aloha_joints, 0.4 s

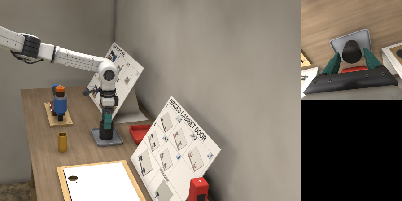R joints -44 63 89 57 -67 -76 -1, 893 89 77, 0 0 -100, 25 97 0, 72. Torso joints 560. Base. Camera 243 -1468 909, 44 81 -39, 89 -45 7
[-0.763, 1.105, 1.560, 0.987, -1.166, -1.325, -0.015, 0.76, 0.560, 0.000, 0.000, 0.000]

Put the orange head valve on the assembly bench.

[-0.870, 1.256, 1.616, 1.226, -1.249, -1.402, 0.512, 0.63, 0.560, 0.000, 0.000, 0.000]
